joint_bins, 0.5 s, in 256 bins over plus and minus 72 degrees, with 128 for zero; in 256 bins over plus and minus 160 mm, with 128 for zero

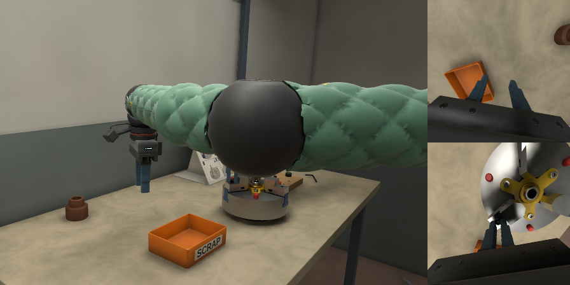R joints 82 11 -84 89 -99 94 -45, 757 172 124, 0 -1 -100, -84 -54 0, 10. L joints 91 57 -93 89 90 -87 92, 850 451 151, 0 0 -100, 87 -50 0, 46. Torso joints 688. Base. Camera 208 1048 451, 57 -80 -21, -81 -59 5

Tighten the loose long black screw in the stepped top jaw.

124 127 134 127 124 132 230 1 128 128 128 128 128 128 128 106 128 128 128 128
